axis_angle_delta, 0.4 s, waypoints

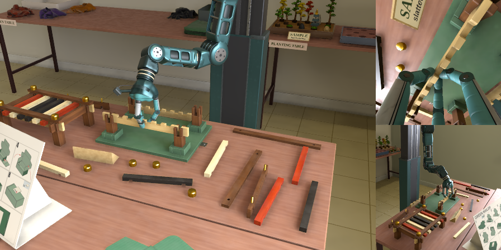R 431 -189 839, 8 1 -100, -100 0 -8, 8, tips 0 -17 152, 8 5 149, -8 5 150. Base. Camera 1479 405 1466, -82 -33 -47, -38 93 0

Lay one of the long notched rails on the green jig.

position: 0.1 0.0 0.0; gripper: 0.9; thumb: 0.0 0.1 -0.1; index: 0.5 0.3 0.2; middle: -0.5 0.3 0.2
base: 0.0 0.0 0.0
